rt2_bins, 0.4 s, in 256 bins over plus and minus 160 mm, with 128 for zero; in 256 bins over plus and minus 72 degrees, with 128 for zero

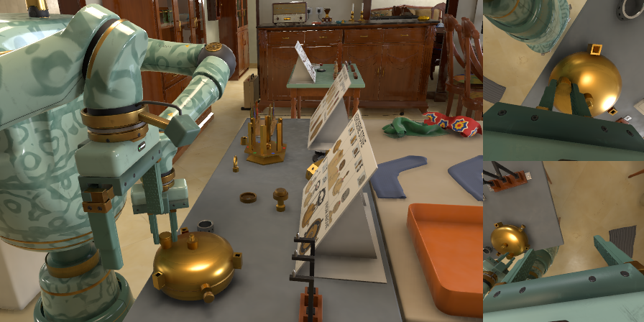R 390 -370 316, 1 0 -100, -1 -100 0, 110. L 290 -69 104, 0 -1 -100, 93 38 0, 27. Base. Camera 604 -757 571, -18 91 -38, 98 18 -4

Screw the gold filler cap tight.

0 128 128 128 128 128 128 0 128 128 128 128 128 52 255 128 128 128
